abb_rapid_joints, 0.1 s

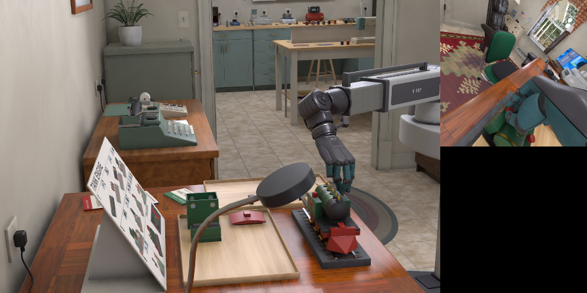R joints -26 90 130 37 -80 -75, 555 366 143, -2 3 -100, -14 99 3, 6, tips 15 36 122, 24 57 122, 6 58 123, -8 29 65, -17 31 57. Torso joints 586. Base. Camera 1175 1698 659, -21 -94 -26, -97 23 -3
MoveAbsJ [-25.9,90.2,129.6,37.1,-80.2,-74.8], vmax, fine, tool0;
g_MoveTo 6.1;
Set_thumb [14.9,36.5,121.6];
Set_index [24.0,57.4,121.7];
Set_middle [6.4,57.8,123.2];
Set_ring [-7.7,29.2,64.6];
Set_little [-17.0,30.8,57.2];
Set_torso [586.3];
Set_base [0.0,0.0,0.0];

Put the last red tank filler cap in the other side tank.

MoveAbsJ [-25.9,90.0,130.2,37.1,-80.0,-74.9], vmax, fine, tool0;
g_MoveTo 0.0;
Set_thumb [14.8,43.7,119.0];
Set_index [23.1,55.5,121.7];
Set_middle [6.1,52.5,120.9];
Set_ring [-8.0,29.3,63.2];
Set_little [-16.3,30.8,57.8];
